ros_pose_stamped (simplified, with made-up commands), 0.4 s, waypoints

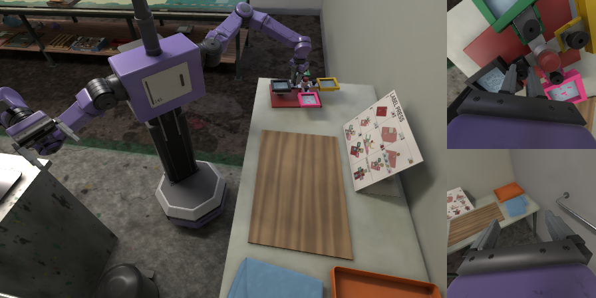R 400 -413 495, 87 34 -36, 37 -93 3, 94. L 190 706 110, 1 -1 -100, 98 19 1, 24. Base. Camera 993 -256 986, -55 31 -77, 55 83 -5
right_pose: {position: {x: 0.4004, y: -0.4130, z: 0.4953}, orientation: {x: -0.809, y: -0.165, z: -0.556, w: 0.094}}
right_gripper: {position: 0.0940}
left_pose: {position: {x: 0.1900, y: 0.7061, z: 0.1104}, orientation: {x: 0.637, y: 0.771, z: -0.001, w: 0.005}}
left_gripper: {position: 0.0237}
base: {forward: 0.0000, left: 0.0000, turn_left: 0.000}

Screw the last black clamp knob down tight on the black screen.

right_pose: {position: {x: 0.4001, y: -0.4134, z: 0.4953}, orientation: {x: -0.809, y: -0.165, z: -0.557, w: 0.094}}
left_pose: {position: {x: 0.1900, y: 0.7052, z: 0.1112}, orientation: {x: 0.922, y: 0.386, z: 0.000, w: 0.002}}
left_gripper: {position: 0.0179}
